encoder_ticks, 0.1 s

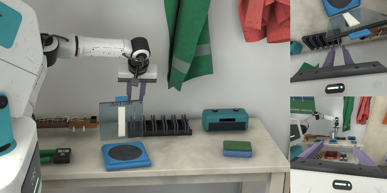R joints 38 25 -2 104 -68 86 -35, 441 -84 248, -1 100 -7, 100 0 -9, 128. L joints -15 120 0 75 -89 79 -99, 386 731 158, -4 53 -85, -100 0 5, 31. Torso joints 275. Camera 327 -869 779, 6 93 -36, 100 -6 0
2477,2336,2028,3235,1276,3025,1654,128,1879,3415,2043,2901,1030,2948,924,31,275

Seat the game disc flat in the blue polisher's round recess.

2477,2336,2028,3234,1277,3025,1653,128,1877,3412,2043,2898,1028,2943,921,31,275
